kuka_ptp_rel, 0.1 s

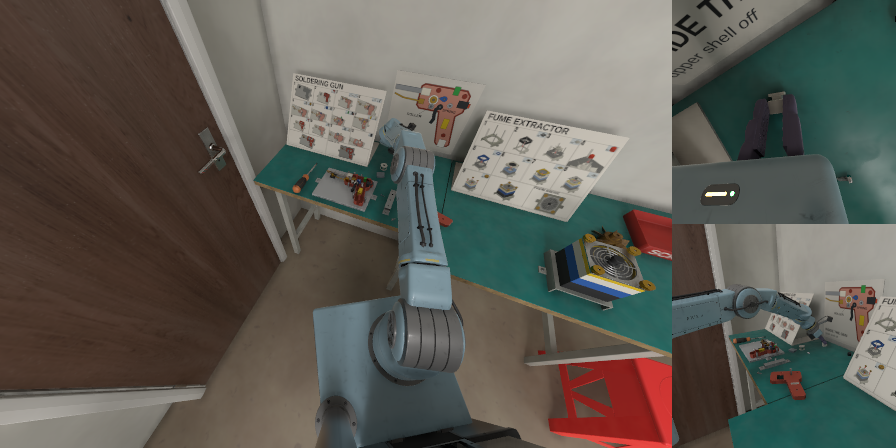R joints 15 77 9 37 -58 48 -131, 836 -246 29, 41 -46 -79, -75 -66 0, 17. Torso joints 511. Head -9 55. Camera 11 174 688, 57 -9 -82, -15 -99 0

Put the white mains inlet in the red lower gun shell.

PTP_REL {A1 0.21, A2 -2.05, A3 -0.25, A4 2.79, A5 -0.06, A6 -0.70, A7 0.93}
GRIP(0.0)
